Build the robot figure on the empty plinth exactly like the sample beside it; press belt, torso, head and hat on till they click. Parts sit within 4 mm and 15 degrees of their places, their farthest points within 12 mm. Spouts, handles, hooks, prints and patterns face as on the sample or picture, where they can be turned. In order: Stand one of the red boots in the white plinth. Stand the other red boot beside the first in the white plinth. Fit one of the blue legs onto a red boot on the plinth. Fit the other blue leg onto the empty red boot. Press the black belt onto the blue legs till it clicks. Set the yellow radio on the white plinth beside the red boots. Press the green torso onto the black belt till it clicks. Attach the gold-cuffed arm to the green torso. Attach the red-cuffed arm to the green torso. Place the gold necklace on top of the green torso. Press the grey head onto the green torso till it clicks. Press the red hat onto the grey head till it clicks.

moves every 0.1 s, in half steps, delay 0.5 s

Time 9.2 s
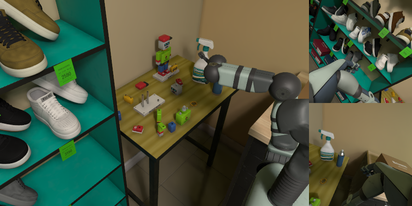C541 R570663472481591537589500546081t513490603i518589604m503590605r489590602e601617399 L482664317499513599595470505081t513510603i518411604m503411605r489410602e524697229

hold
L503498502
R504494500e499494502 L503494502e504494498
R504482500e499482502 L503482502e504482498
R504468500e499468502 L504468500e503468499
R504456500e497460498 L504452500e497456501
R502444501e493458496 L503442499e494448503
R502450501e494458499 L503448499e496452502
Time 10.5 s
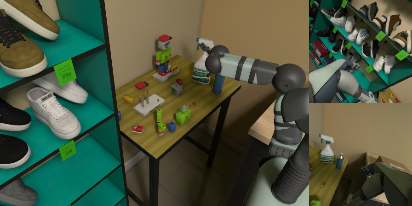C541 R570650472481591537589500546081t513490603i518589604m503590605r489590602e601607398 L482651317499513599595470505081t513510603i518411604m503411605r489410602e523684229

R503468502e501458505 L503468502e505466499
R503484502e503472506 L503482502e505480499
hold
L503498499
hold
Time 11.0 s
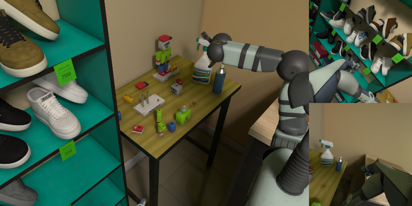C541 R570640472481591537589500546081t513490603i518589604m503590605r489590602e601595398 L482641317499513599595470505081t513510603i518411604m503411605r489410602e524673229

hold
hold
B503498501
B511493504
B522486507
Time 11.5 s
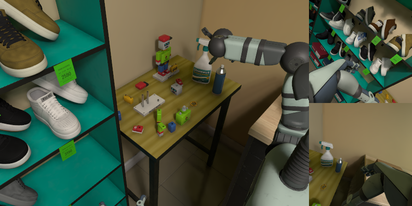C541 R570638472481591537589500546081t513490603i518589604m503590605r489590602e601592399 L482639317499513599595470505081t513510603i518411604m503411605r489410602e524671229

B532479511
B540473514
B547469516
B552467517
B556465519
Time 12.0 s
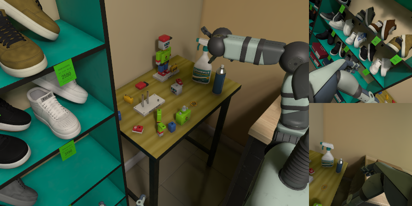C541 R566637477480591537588500548081t513490603i518589604m503590605r489590602e598592404 L481639320497512599595470506081t513510603i518411604m503411605r489410602e523671233

B556464519
B555464519
B551467517
B546470516
B539474513
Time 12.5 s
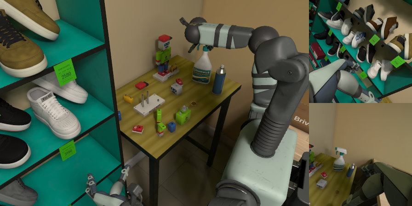C541 R545638502478591535585500552081t513490603i518589604m503590605r489590602e581592431 L469639341492513599595470511081t513510603i518411604m503411605r489410602e516671256

B531480511
B522486508
B511493504
hold
hold
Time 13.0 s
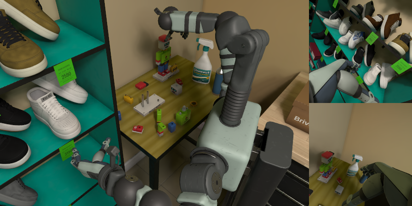C541 R521638527476591534582500558081t513490603i518589604m503590605r489590602e563591457 L455639362486513598594470517081t513510603i518411604m503411605r489410602e508671279

hold
hold
hold
hold
hold
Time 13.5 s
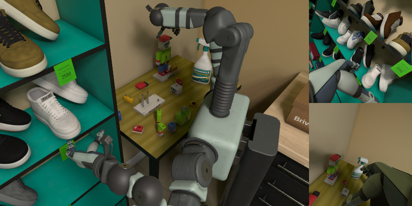C541 R516638531476591534581500559081t513490603i518589604m503590605r489590602e559591463 L452639365484512598594470519081t513510603i518411604m503411605r489410602e506671284

hold
hold
hold
hold
Rr500498500
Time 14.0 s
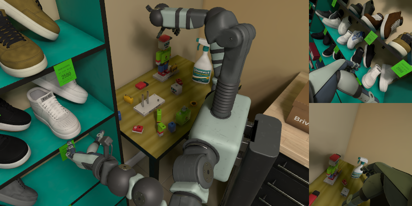C541 R516638531476591534581500559081t513490603i518589604m503590605r489590602e558592463 L451639365485513598594470519081t513510603i518411604m503411605r489410602e506671284

Ri501500500m501500500r500479500
Ri502500500r501453487
Rm502500500r502449465
Rr502466454
Rr501489468
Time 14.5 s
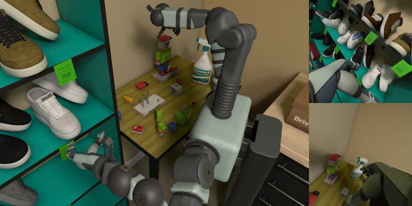C541 R516638531476591534581500559081t513490603i518589604m503590605r489588602e558592463 L452639365485513598594470519081t513510603i518411604m503411605r489410602e506671284

Rr501499485
Rr500500495
R502500501t500502501i500495501m500498500
R496502500t500505501i500492501m500494500
R486508501t500508501i500489501m500491500e480504491
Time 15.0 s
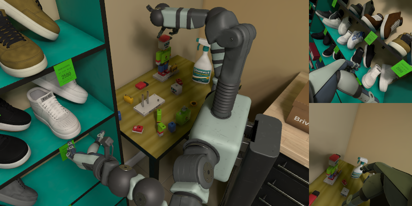C541 R516638531476591534581500559081t513489603i520589604m505590605r491534559e558592463 L452639365485513598594470519081t513510603i518411604m503411605r489410602e506671284

R471520502t500510501i500490500m500490500e465506484
R464538506502502501500t500511500i500489500m500489500e458510485
R469562517503504502500t500511500i500489500m500489500e462514498
R481584528503506502500t500511500i500496500m500489500e470516524
R497596537502506504500t500505500i500496500m500495500
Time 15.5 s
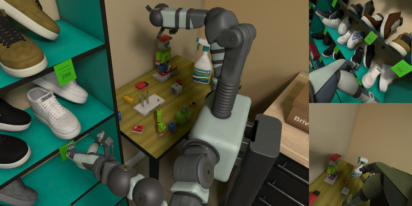C541 R514639531476591534581500559076t513494604i520581605m505584605r491534555e556592462 L452639365485513598594470519081t513510603i518411604m503411605r489410602e506671284

R508602542504508505500t500504500m500496500
R517602542505508503500t500503500
R521600540505506503500t501517498i500491499m500491498r500500498
R525596540505506503500t500502500i500499500m500499500r501500500
R528598542505508503500r500500501
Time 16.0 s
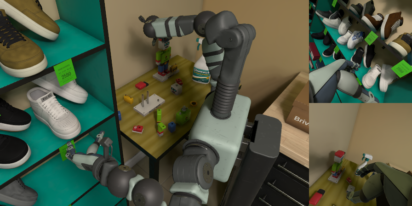C541 R507656536476590537583500556047t513509605i520569606m505569605r491534555e547595465 L451639365485513598594470519081t513510603i518411604m503411605r489410602e506671284

R535596544505508503500r500500501
R536596545505508503500
R539594544505508503500t500498500
R542592543505506503500
R545590543503506502500
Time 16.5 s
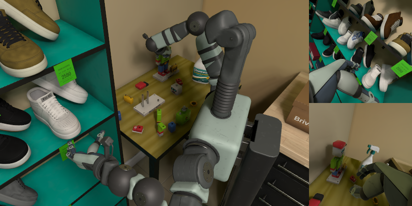C541 R512683547476587542587500550037t513516604i520565605m505565605r492534555e542604481 L452639365485513598594470519081t513510603i518411604m503411605r489410602e506671284

R548588545503508502500
R551588544505508503500
R554586543505508503500e505568551
R557578541505506503500e513566549
R559568537503504502500
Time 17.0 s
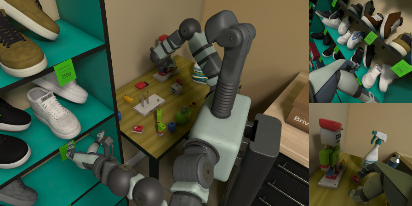C541 R522708559477585548590500543042t513512605i520566605m505567605r492534556e538617495 L452639365485513598594470519081t513510603i518411604m503411605r489410602e506671284

R554552530503504502500
R547538523
R531522514
R521512508
R510504503
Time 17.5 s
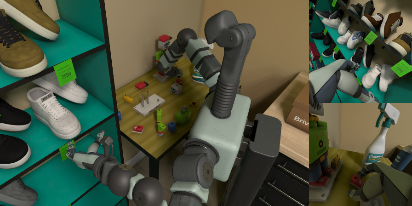C541 R536730570479582552593500538042t513512605i520566605m505567605r492534556e539634508 L452639365485513598594470519081t513510603i518411604m503411605r489410602e506671284

hold
hold
hold
hold
hold
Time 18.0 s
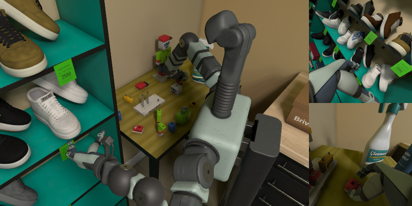C541 R544736574479582553593500536042t513512605i520566605m505567605r492534556e542639512 L452639365485513598594470519081t513510603i518411604m503411605r489410602e506671284

R503498499
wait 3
R503504499
R503512499
R502522504
R500528507498500499500
R499526506
R501518503
R502508501
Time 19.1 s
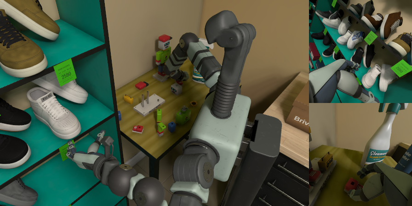C541 R544737574479582554593500536042t513512605i520566605m505567605r492534556e542640512 L452639365485513598594470519081t513510603i518411604m503411605r489410602e506671284

hold
hold
hold
Rt500502500i500498500m500498500
Rt500505500i500495500m500495500
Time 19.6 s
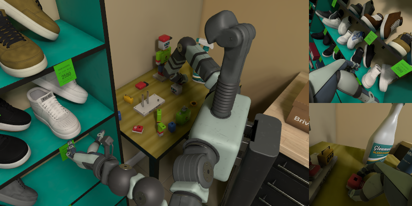C541 R543743576479582553593500536042t513512605i520566605m505567605r492534556e540645513 L452639365485513598594470519081t513510603i518411604m503411605r489410602e506671284

Rt500505500m500495500
Rt500505500i500495500m500495500
Rt500504500i500495500m500495500
Rt500504500i500494500m500495500
Rt500499500i500494500m500495500
Rt500504499i500498499m500499499
Rt501512497i500496498m500497498r500500498
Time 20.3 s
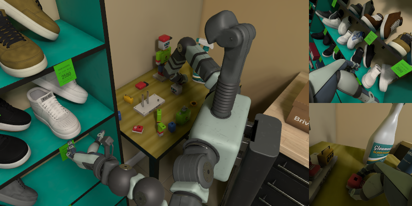C541 R543743576479582553593500536034t513516605i520562605m505562605r492534556e540645513 L452639365485513598594470519081t513510603i518411604m503411605r489410602e506671284

Rt501519496i499494498m500495498
Rt501519495i499492498m500493497r500500497
hold
Ri499490498m499491497r500500498
Rt502516496r500500498
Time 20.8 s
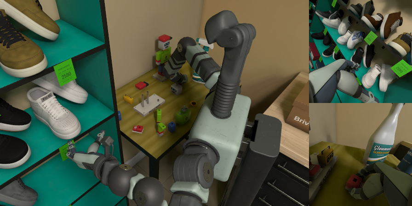C541 R543743576479582553593500536029t513516605i520557606m505558605r492534555e540645513 L452639365485513598594470519081t513510603i518411604m503411605r489410602e506671284

Rr500500498
R503496499
R503490499t502517496m500492498r500500498
R501480498
R499462497
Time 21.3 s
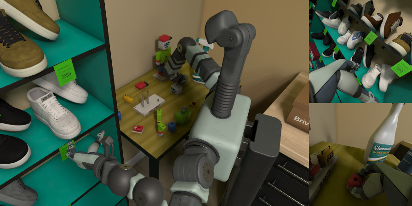C541 R543743576479582553593500536026t512520604i520558605m505559605r492534552e540645513 L452639365485513598594470519081t513510603i518411604m503411605r489410602e506671284

R499444495500498500500r500501498
R490428485500494500500
R480416474500490500500
R468414460500486500500
R457422447500484500500r500501499
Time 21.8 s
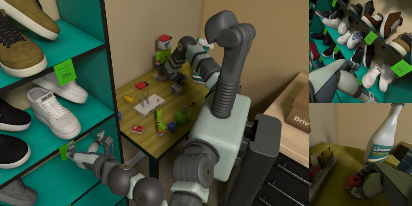C541 R543740575479582553593500537026t513519604i520558606m505558605r492534549e541641512 L452639365485513598594470519081t513510603i518411604m503411605r489410602e506671284

R447434436500484500500
R439446429500484500500
R436458427500484500500
R434466426500484500500
R432476423500484500500
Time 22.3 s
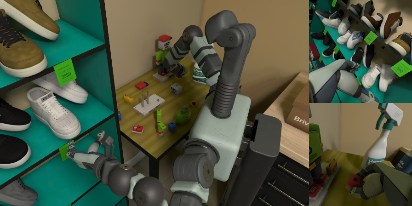C541 R537720569475582551590500544026t513519604i520558606m505558605r492535547e545623505 L452639365485513598594470519081t513510603i518411604m503411605r489410602e506671284

R431484420500484500500
R431492420500484500500
R432498423500484500500
R434508426500484500500
R438514431500486500500
